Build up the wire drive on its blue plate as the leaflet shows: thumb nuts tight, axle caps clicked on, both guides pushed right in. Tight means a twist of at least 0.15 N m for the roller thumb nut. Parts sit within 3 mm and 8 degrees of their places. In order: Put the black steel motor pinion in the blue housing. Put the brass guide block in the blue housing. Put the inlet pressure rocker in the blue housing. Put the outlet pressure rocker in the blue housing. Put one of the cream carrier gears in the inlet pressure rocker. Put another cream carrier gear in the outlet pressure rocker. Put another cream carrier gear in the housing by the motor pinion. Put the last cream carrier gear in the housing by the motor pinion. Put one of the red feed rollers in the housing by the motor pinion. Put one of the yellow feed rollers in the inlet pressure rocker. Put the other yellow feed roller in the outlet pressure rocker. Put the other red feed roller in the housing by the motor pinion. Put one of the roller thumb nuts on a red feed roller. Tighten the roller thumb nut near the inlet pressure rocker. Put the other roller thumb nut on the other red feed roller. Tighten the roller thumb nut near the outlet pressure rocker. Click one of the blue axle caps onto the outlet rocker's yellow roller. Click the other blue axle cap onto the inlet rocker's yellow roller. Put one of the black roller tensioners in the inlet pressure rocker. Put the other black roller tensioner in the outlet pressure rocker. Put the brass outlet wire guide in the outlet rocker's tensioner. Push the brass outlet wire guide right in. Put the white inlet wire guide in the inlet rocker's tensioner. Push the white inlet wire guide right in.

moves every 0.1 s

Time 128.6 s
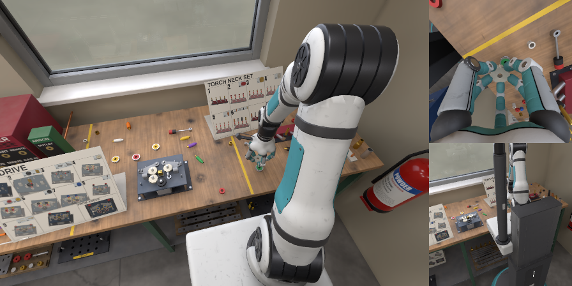C553 R546683370501600500593499537030t500475646i523492646m513517646r487518646l477492646e542537312

R448492490500496501500
R448492490500495501500
R449492490500495501500
R449492490500496501500t500512494i483506491m489486491r509485491
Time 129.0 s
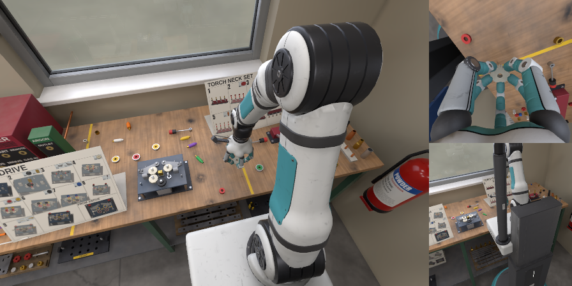C553 R523679366501600500590499544030t500475646i523492646m513517646r487518646l477492646e533535307

R448492490500496501500
R448492490500496501500
R448492490500496501500
R448492490500495501500
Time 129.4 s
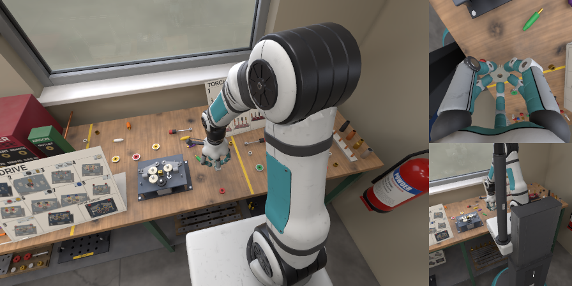C553 R499676362501600500587499549030t500475646i523493646m513518646r487518646l477492646e525534303

R449492490499495501500
R449492491499496501500
R448493491500496501500
R448494490500496502500
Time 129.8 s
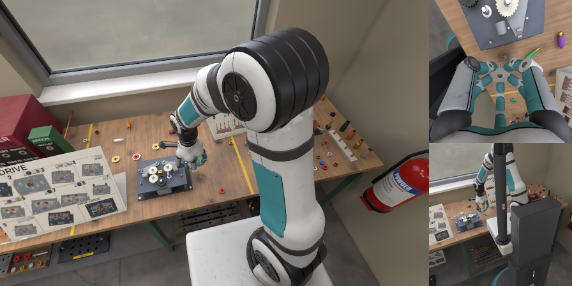C553 R479674358501600500584499554030t500475646i523493646m513518646r487518646l477492646e517536302

R450496490500496501500
R453500491500496501500
R464507493499496501500
R478511496i483504491r509485491
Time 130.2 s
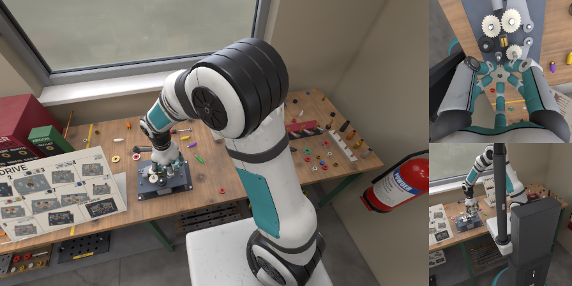C553 R456674354501600500580499560030t500475646i523493646m513518646r487518646l477492646e508540303

R490507498500499501500
hold
hold
hold
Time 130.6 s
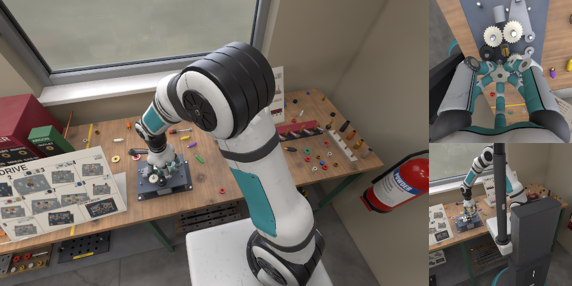C553 R453676354500600500579500561030t500475646i523492646m513518646r486518646l477492646e506541304

hold
hold
R502499500
R503499500
hold
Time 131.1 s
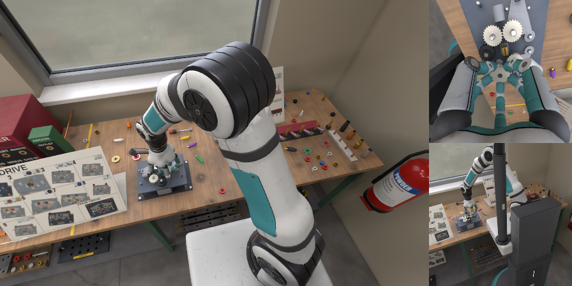C553 R454676354500600500579500561030t500475646i523492646m513518646r486518646l477492646e506541304

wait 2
R501500499
R501501498
R501502498
R501503499
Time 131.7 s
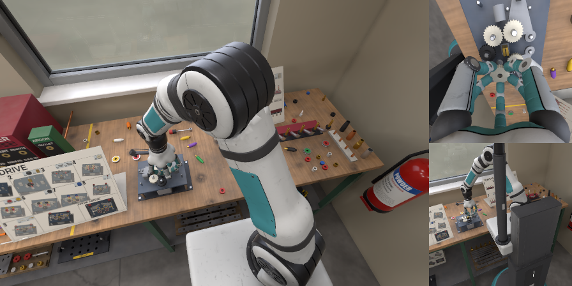C553 R454677354500600500579500561030t500475646i523492646m513518646r486518646l477492646e505541305

R502503499
R501502499
R501502499
R501502498
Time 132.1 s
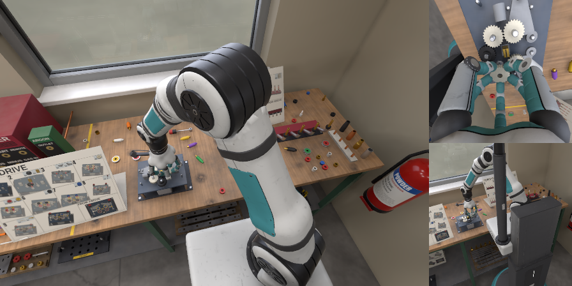C553 R454678354500600500579500561030t500475646i523492646m513518646r486518646l477492646e505542305

R501502498
R501503499
R501504499
R502504499
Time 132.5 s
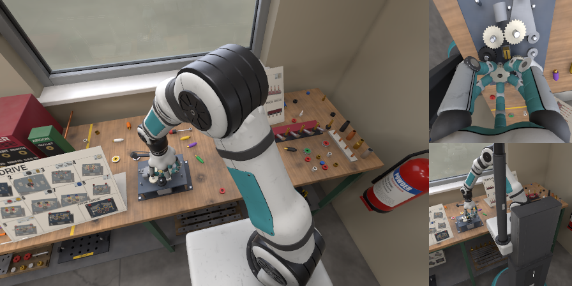C553 R453680353500600500579500561030t500475646i523492646m513518646r486518646l477492646e504543306

R502504499
R501504500i483504492m491485491r508485492l516507491
R501503500t500506497i491502496m495492496r504492496l509503496
Rt500501500i500501500m499500500r501500500l501500500
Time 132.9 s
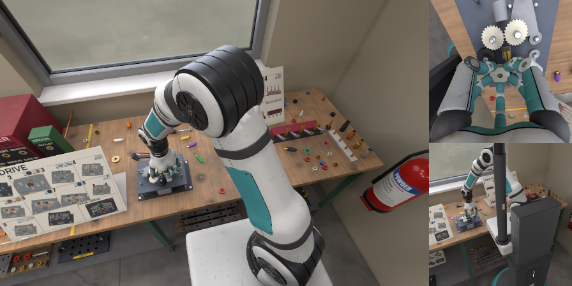C553 R454682354500600500579500561030t500475646i523492646m514518646r486518646l477492646e503543307

Rt500499500i501500500m500501500r500501500l499500500
hold
Rt500499499i500500499m500500499r499500499l499500499
Ri501500499m500501499r499500499
Rt500498500i502499500m501501500r499501500l498499500
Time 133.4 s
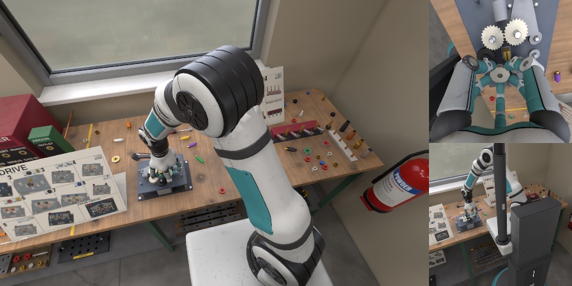C553 R454682354500600500579500561035t500473646i525492646m514520646r485520646l475491646e503543307

Rm501501500r499501500
Rt500499500m501501500r499502500l499500500
Rm502503500r498503500
Rt500500501i501500500l499500500
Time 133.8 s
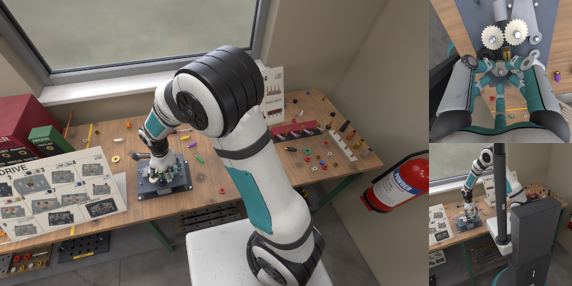C553 R454682354500600500579500561038t500472646i526491646m515521646r484522646l473491646e503543307

hold
hold
R500486500t500498500i503499500m502502500r499502500l498500501
R496476503500501500500
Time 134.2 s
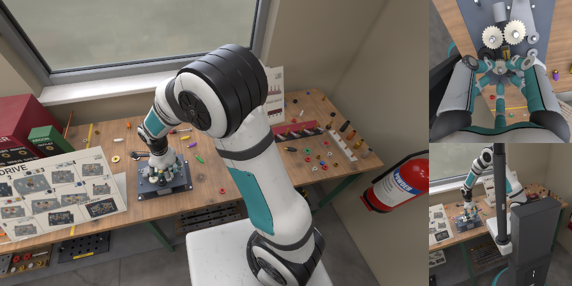C553 R453679354500600500579500561043t500471647i528491646m517524646r482524646l472491646e504543306

R481482514500503500500t500498500
R466494525500504500500
R459504530500505500500
R459509531500505500500
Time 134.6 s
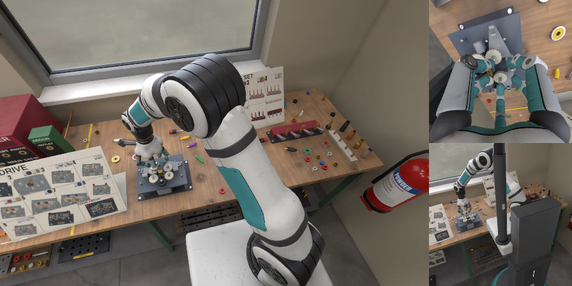C553 R438677365501600499583500555045t500469647i530490646m518525646r482525646l471491647e498548310

R460511530500505501500
R460511530501505501500
R460512530501505501500
R460514529501506501500
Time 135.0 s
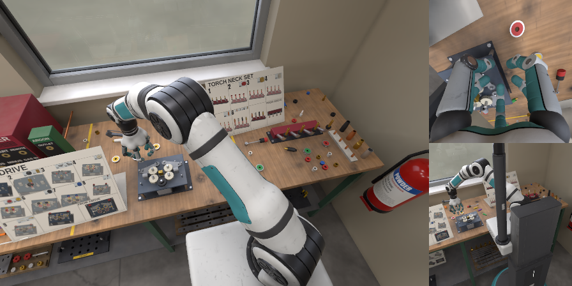C553 R420683379500600499587500549045t500469647i530490646m518525646r482525646l471491647e486565320

R462518528501506501500
R466520525501505501500
R477521517500504501500
R487519509
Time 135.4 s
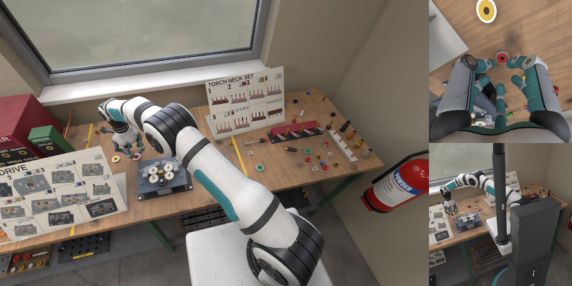C553 R407692388500600499591500542045t500469647i530490646m518525646r482525646l471491647e478586326

R495511504501501501500
hold
hold
hold
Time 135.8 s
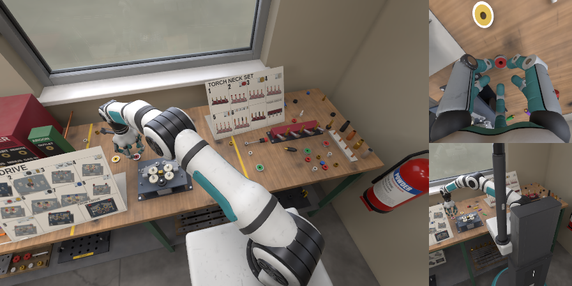C553 R406694389500600500591500542045t500469647i530490646m518525646r482525646l471491647e476590327

R500507500500505500500
R500516500500510500500
R500521499500513500500
R500520499501513500500
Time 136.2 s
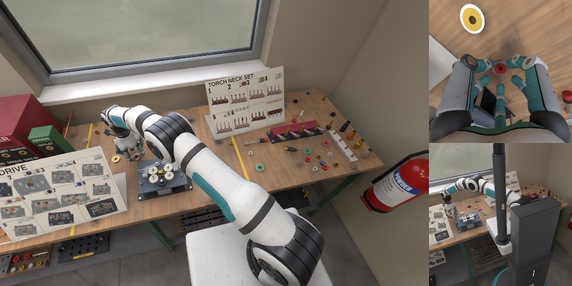C553 R405702389500600500596500527045t500469647i530490646m518525646r482525646l471491647e475595328

R501519499501509500500
R501514500
R502507499
R502501499
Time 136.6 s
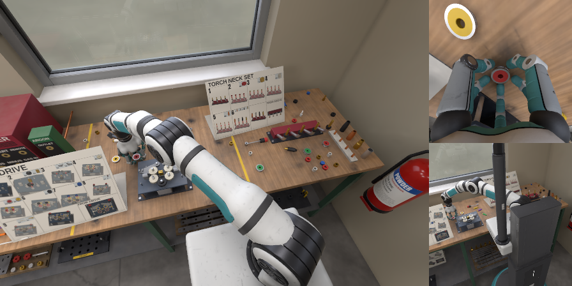C553 R405707389500600500598500522045t500469647i530490646m518525646r482525646l471491647e475599329

hold
Rt500502500i499501500m499499500r501499500l502501500
Rt500505500i496502500m497497500r503497500l505502500
Rt500505500l505502500
Rt500505500i496501500m497496500r502496500l506502500
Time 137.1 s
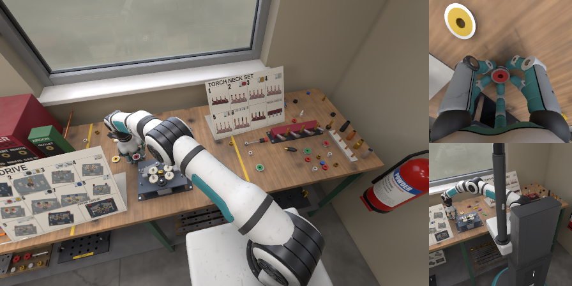C553 R405707389500600500598500522040t500473647i528491646m517523646r483523646l474492647e475599329

Rt500505500i496501500m497496500r502496500l506501500
Rt500505500i496501500m497496500r502496500l503501500
Rt500500499i496501500m500500499r503496500l500500499
Rt500504498i497501498m497496498r502497498l506502497
Rt500509496i490503495m493490495r506492495l514504494
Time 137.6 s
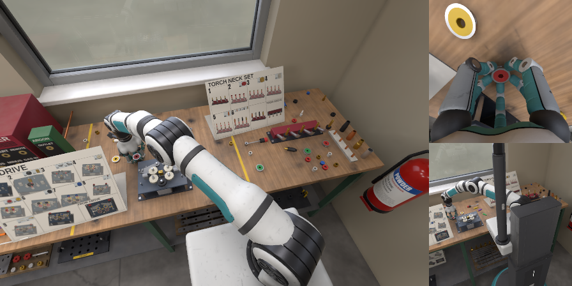C553 R405707389500600500598500522033t500476647i524492647m515521647r485520647l477493647e475599329

R501499499t500514493i484505491m489485491r510487491l520506490
Rt500514493i483506491m489484490r511485490l520506489
Rr510485491l519506490
Rr509485491
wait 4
R501497499
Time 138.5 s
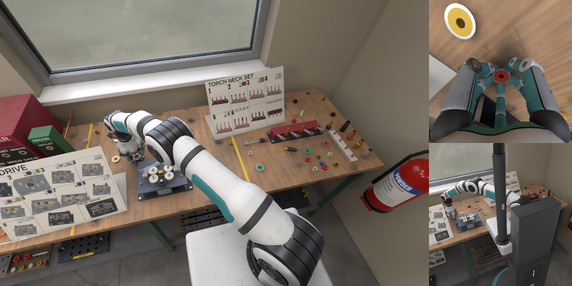C553 R405707389500600500598500522031t500478646i523492646m514520646r487519646l479493647e475599329

hold
hold
hold
R501486499
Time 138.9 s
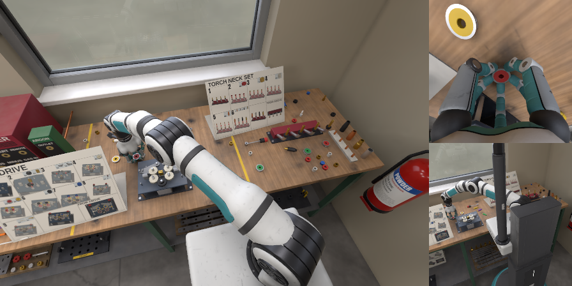C553 R405707389500600500598500522031t500478646i523492646m514520646r487519646l479493647e475599329

R502472498
R506460493
R512457486500499500500
R520461476500498500500
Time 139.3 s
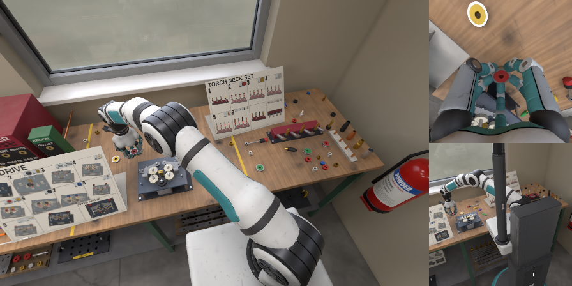C553 R409690385500600501597500523031t500478646i523492646m514520646r487519646l479493647e478584326

R527470467499498500500
R531475463499498500500
R532477462500498500500
R532478461500498499500
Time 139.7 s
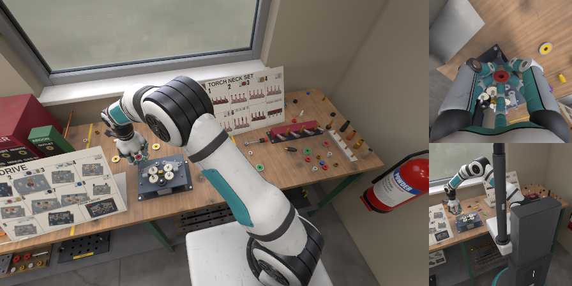C553 R422680369499600501596500526031t500478646i523492646m514520646r487519646l479493647e486561316

R532480461499498499500i484507492r508484491l518507490
R531483461499497500500
R530488463
R524497471499499499500
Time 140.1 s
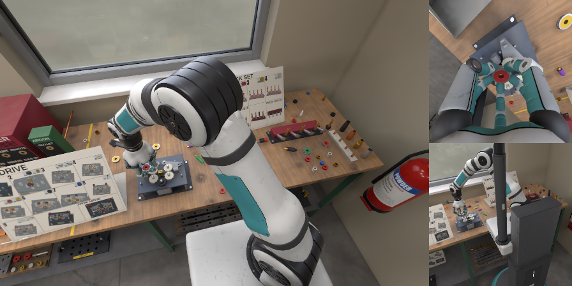C553 R434674353499600501596501529031t500478646i523493646m514520646r486519646l479493647e496547306

R516505481499499499500
R508505491
hold
hold
hold
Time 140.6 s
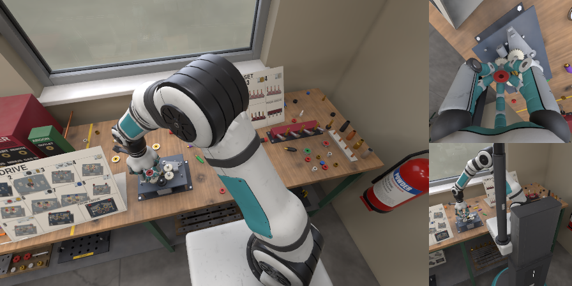C553 R437676349500600500595500530031t500478646i523493646m514520646r486519646l479493647e498545303

hold
R501499499
R502501499
R502502499
R502502500
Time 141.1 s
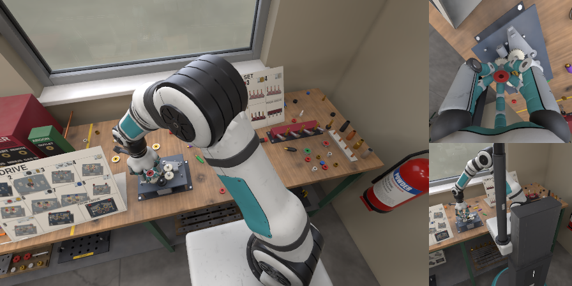C553 R437677349500600500595500530031t500478646i523493646m514520646r486519646l479493647e498545304

R502502500
R502502499
R502502499501499500500
R502502499
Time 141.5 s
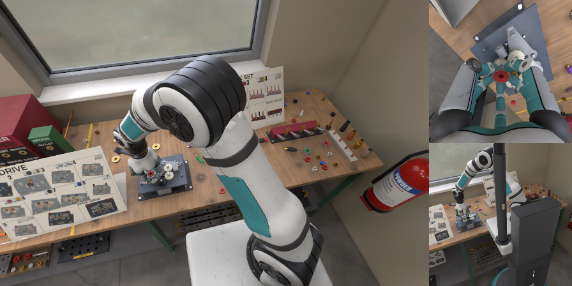C553 R438678349500600500595500531031t500478646i523493646m514520646r486519646l479493647e497545304

R502503499500500500500
R502503499
R501503500
R501504499
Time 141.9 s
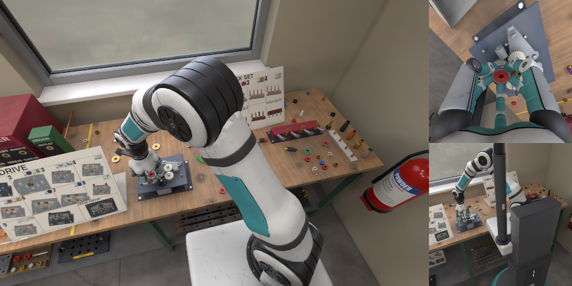C553 R438680349500600500595500531031t500478646i523493646m514520646r486519646l479493647e496546305

R501504499
R501503499t500512494i484506491m490483490r509485491l517508490
R501502499t500506497i492503496m495491496r505492496l509504496
Rt500501500i499500500m499500500r500499500l501500500
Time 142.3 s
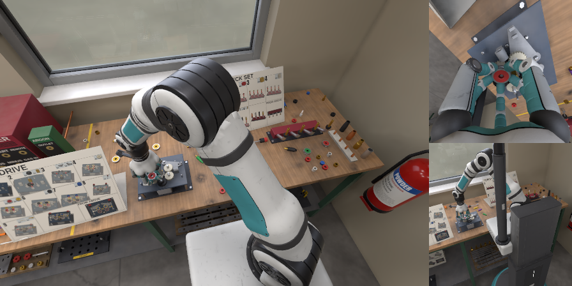C553 R438682349500600500595500531032t500477646i523492646m515520646r486519646l478493647e495547305

Rt500499500i501500500m500501500r499500500l500499500
Rr499500500l500500499
Rt500499499i501500499m500500499r500500499l500500499
Rm501501499r500501499l499500499
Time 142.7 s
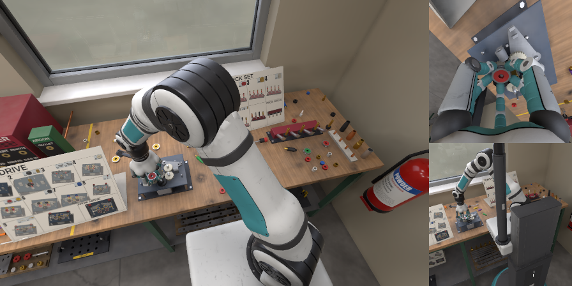C553 R438682349500600500595500531035t500476646i525492646m515522647r485521646l476493647e495547305

Rt500497500i503499500m502503500r498503500l497499500
Rt500497500i503499500m502503500r498503500l497499500
Rt500497500m501501500r499502500l496499500
Rt500498500i500500501l498499500
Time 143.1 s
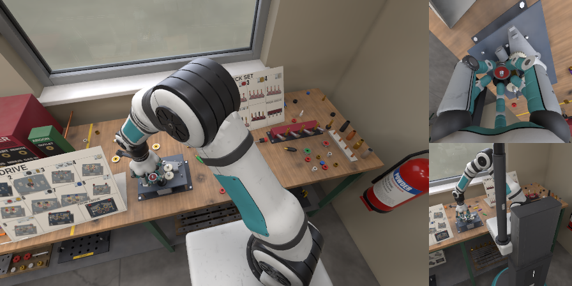C553 R438682349500600500595500531041t500472646i528491646m517524646r483523646l473492647e495547305

R502499500m500499500
hold
Ri500499500r500500501
R501499499i501500500
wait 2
R501487500t500498500i501499500m501501500r499501500l498499500
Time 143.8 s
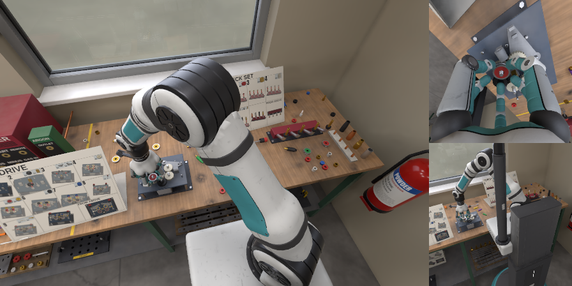C553 R438682349500600500595500531041t500472646i528491647m517523646r483523647l473491647e495547305

R499478503i502499500m501502500
R493484519500502500500t500498500
R487497535500504500500r499501500l499500500
R484508543500504500500
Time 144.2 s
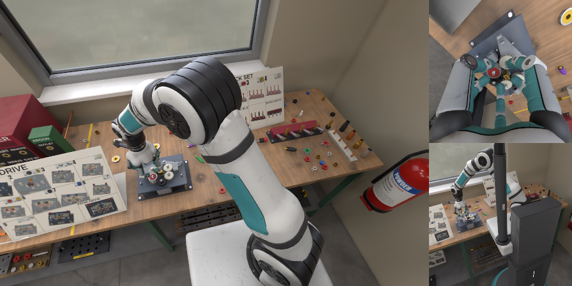C553 R434676358500600500596500528045t500469646i530490647m518525646r482524647l471490647e495549308

R484513544500504500500
R484514543500504501500
R484515542501504501500
R484516542501504500500
